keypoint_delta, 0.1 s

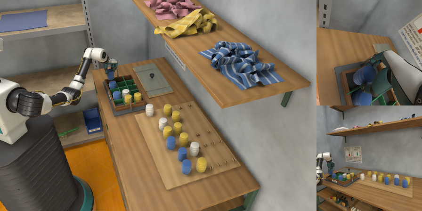R -331 988 1503, 0 100 0, 43 0 90, 44, tips 14 16 124, 23 76 125, 6 74 125, -10 43 56, -22 42 51. Base. Camera 1116, 0 65 76, 100 0 0

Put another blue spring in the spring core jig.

R499505499507500512495500486t501515497i499492499m500493498r500500500l500500500 B500500500
